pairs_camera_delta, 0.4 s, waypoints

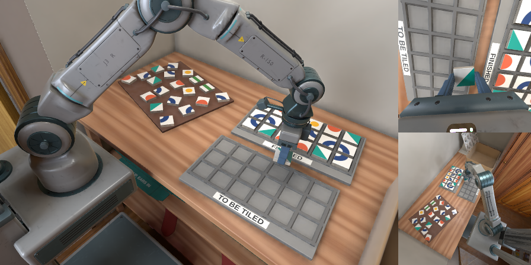R 241 59 760, -1 74 67, 39 -61 69, 47. Base. Camera 1456, 0 -74 -67

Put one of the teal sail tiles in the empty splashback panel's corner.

position x=+72 y=+47 z=-46 rotation rx=-0.1 ry=+6.6 rz=+5.8 grip=-10 | base forward=+0 left=+0 turn_left=+0.0
